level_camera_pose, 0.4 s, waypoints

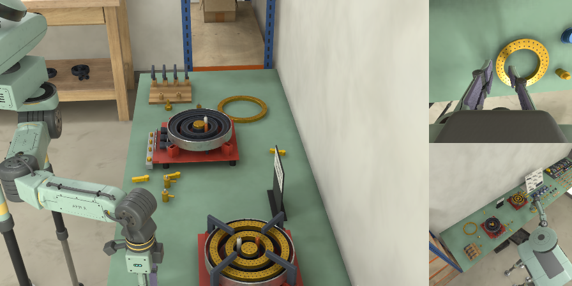R -175 961 825, 0 100 0, -9 0 -100, 32. Base. Camera 1005, -1 56 83, 100 1 0
R456740456500600500491500400032 B500500500

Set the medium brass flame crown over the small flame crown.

R456741456500600500490500400032
